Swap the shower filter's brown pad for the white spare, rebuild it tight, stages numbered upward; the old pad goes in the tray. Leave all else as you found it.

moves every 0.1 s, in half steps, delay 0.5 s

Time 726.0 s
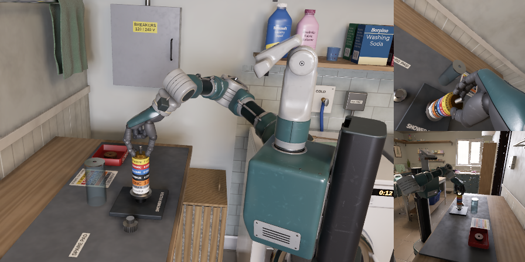C520 R468600468500600500402500521023t513527624i524564626m506565625r491540563l478540557e534569535

Rt509528489r499501497l500501498
hold
hold
Rt507527490i497485495r500501499l500501498
Rt505521493i497489496m501487494
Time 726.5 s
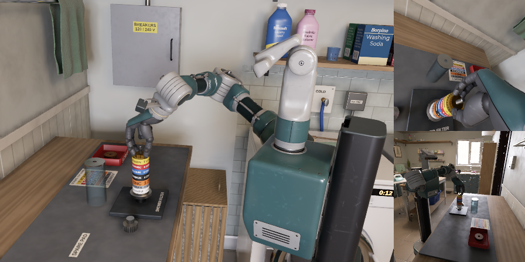C520 R468600468500600500417500556022t511527624i524562625m505566626r491540559l479540554e528563528

Rt502507499i499496499m500495499l501500500
Rt500499500i500501500m500501500r500499501l500499501
Rt500499500i500502500m499501500
R501500497t500499500i500502500m500502500
Rt500498500i500502500m500502500
Rt501495500i500507500m500506500r500500501l501500501
Rt501490500i500514500m501512500r500500503l500500503
Rt501486500i499516500m501519499r500499504l500499503
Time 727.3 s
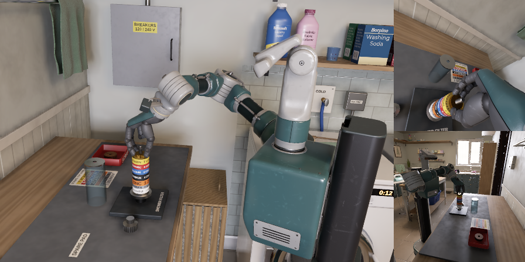C520 R468600468500600499413500550024t514526624i525563625m505566626r490541557l479541552e529564529

Rt501484501i499517500m502522499
Rt501488500i499512499m501513499r500501504l500500502
Ri499507500m500504500r500501504l501500502
hold
Rm500498501r500500502l500500502
